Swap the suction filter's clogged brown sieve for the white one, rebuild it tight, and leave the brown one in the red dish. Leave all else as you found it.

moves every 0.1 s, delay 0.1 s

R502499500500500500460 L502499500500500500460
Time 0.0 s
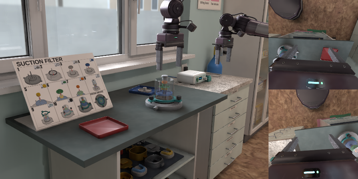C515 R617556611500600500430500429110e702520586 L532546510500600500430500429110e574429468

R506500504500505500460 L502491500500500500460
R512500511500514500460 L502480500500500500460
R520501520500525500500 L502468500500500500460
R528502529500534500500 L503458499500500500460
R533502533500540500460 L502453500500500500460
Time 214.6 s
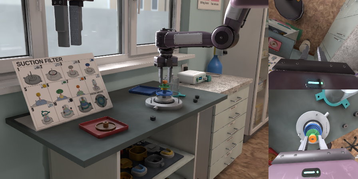C515 R539578590500600500595500532041e592517531 L467513383500600500463500407030e532420355

R500499499
R500500500500487500500
R501500500500465500500
R501499500500451500500
R502499501500446501500
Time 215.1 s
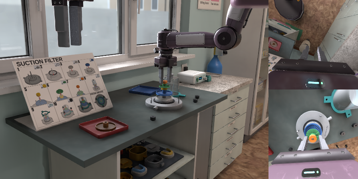C515 R538578590501600500578500563038e594518531 L467513383500600500463500407030e532420355

R502500501500446501500
R501500500500447501500
R500499501500447500500
R501500501500446500500
R502500501499446501500
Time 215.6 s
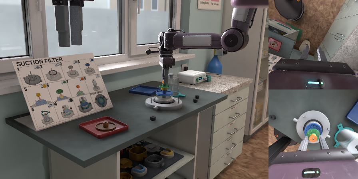C515 R538578590501600500473500596038e601519529 L467513383500600500463500407030e532420355

R502500500499447501500
R501499500500447500500
R501499500500447500500
R501500501500447501500
R501500500499446501500
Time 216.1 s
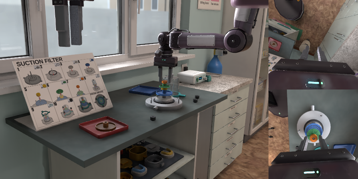C515 R538578590501600500407500536038e603520528 L467513383500600500463500407030e532419355

R501500500499446500500
R501500501500447500500
R501500501500447500500
R502500500500446500500
R501499500500446501500
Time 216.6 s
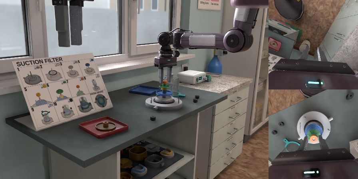C515 R538578590501600501423501437038e603520528 L467513383500600500463500407030e532420355

R501499501499447501500e493498509
R501500500499447500500
R501500501500447500500
R501500501500459500500
R501499500500481500500
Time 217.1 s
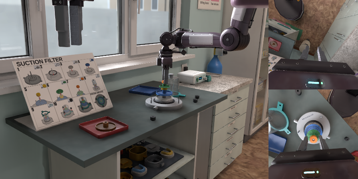C515 R538578590500600501513501401038e601519531 L467513383500600500463500407030e532419355

hold
hold
hold
R501500501499500500477
hold
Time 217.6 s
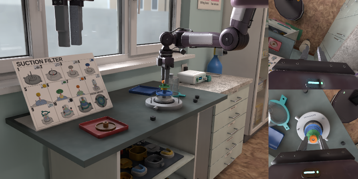C515 R538578590500600500522500402038e600519532 L467513383500600500463500407030e532419355

hold
hold
hold
hold
R501499501501512500500
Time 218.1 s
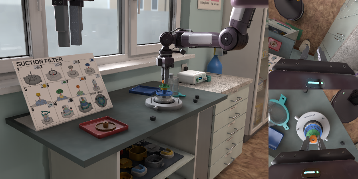C515 R538578590500600500522500402027e600519532 L467513383500600500463500407030e532419355

R501499501501533500500
R501499501500548501500
R501499501500551500500
R501499502500551500500
R502499502501552500500
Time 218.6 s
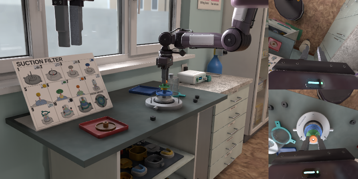C515 R538578590500600500451500413027e602519529 L467513383500600500463500407030e532419355

R502499502501551500500
R502499502501551500500
R502499502500551500500
R502499503500551500500
R503499503500540499500
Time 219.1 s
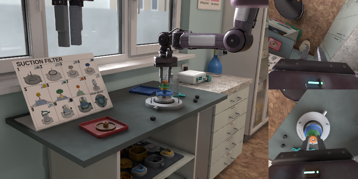C515 R538578590500600500400500504026e603520526 L467513383500600500463500407030e532419355

R503499503500519499500
hold
hold
hold
R503499503501519499500
R503499503501535499500
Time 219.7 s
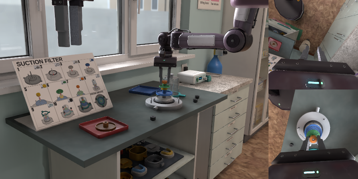C515 R538578590500600499402500521026e603520526 L467513383500600500463500407030e532419355

R504499503500524499500
R504499503500508500500
hold
hold
R504499502500499499514
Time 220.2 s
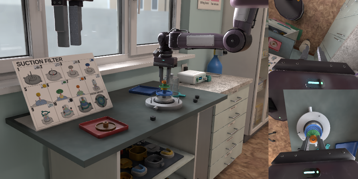C515 R538578590500600500416500554026e602520527 L467513383500600500463500407030e532419355

R504499502500499499511
hold
hold
R503500501500499500500
R501500500
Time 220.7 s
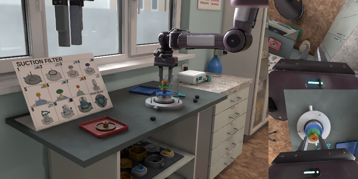C515 R539578590500600500415500553037e603520527 L467513384500600500463500407030e532419355

R500500500500488500500
R500500500500467500500
R501500501500454500500
R502500501500450500500
R502500500500449500500
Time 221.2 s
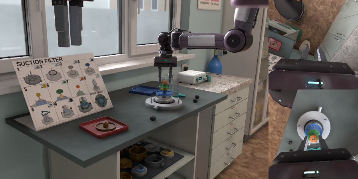C515 R538578590501600500400501493037e603520527 L467513383500600500463500407030e532419355

R501499500500450501500
R501499501499450501500
R501500500499450500500
R501500500500450500500
R501499501500450500500
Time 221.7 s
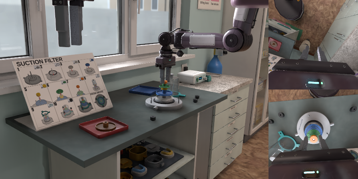C515 R538578590500600500442500419037e603520528 L467513383500600500463500407030e532419355

R501500501500450500500e493498511
R501500500500450501500
R502499501500462500500
R501499500499483500500
hold
